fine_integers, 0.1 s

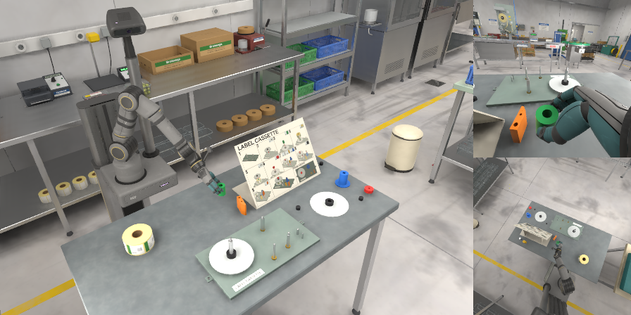R 444 262 127, 33 56 -76, 86 -51 0, 31, tips 13 18 104, 18 61 106, 3 61 105. Base. Camera 1472 -340 1062, -69 47 -55, 58 81 -4
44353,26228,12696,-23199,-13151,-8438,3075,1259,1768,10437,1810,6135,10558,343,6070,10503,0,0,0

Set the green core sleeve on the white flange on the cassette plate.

50670,22553,14359,-23056,-13342,-8384,1575,1397,3299,10118,1755,5081,10300,360,5567,10377,-1,-11,-1
